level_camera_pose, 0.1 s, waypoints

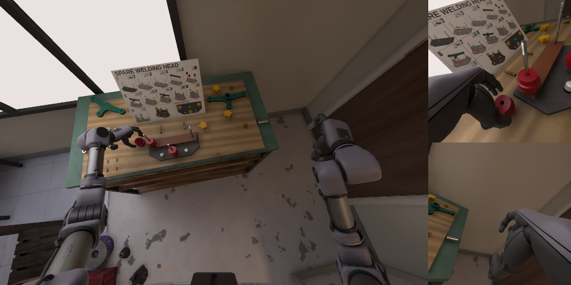R 380 542 251, 7 94 34, 19 -34 92, 31, tips 15 15 109, 24 78 110, 5 43 74, -11 40 66, -27 38 59. L -413 790 321, 24 97 -9, -33 0 -94, 52, tips 15 -13 124, 23 -80 125, 5 -80 126, -11 -40 66, -27 -38 60. Base. Head 0 69. Camera 853, 0 93 36, 100 0 0
R595636313507594534519466592031t500500500i500500500m500500500r500500500l500500500 L397698330524597491467500406052t500500500i500500500m500500500r500500500l500500500 B500500500 E500500

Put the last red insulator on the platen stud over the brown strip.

R595636313507594533519466592031t500500499m500500499r500500499 L397700330524597492467501406042t500495500i500505500m500506500r500500498 E501500
